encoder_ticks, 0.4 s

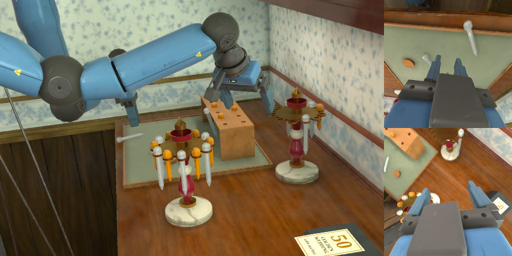R joints -34 52 54 24 -84 -46, 615 254 301, 8 54 -84, 99 -14 0, 94. L joints 92 3 103 9 -108 114, 99 586 99, 14 -2 -99, -39 92 -7, 36. Torso joints 781. Base. Camera 897 -709 637, -38 85 -36, 92 38 -8
1661,2644,2667,2319,1096,1529,94,3095,2088,3221,2145,824,3341,36,781,0,0,2048

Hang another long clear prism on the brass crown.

1661,2644,2667,2318,1096,1529,94,3120,2096,3200,2087,821,3485,36,781,0,0,2048
